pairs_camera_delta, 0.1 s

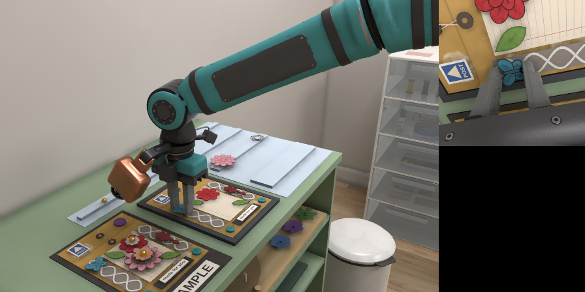R -80 125 879, 2 91 42, 83 22 -52, 26. Camera 494, -2 -91 -42

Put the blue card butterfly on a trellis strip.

position x=+1 y=+0 z=+1 grip=+10
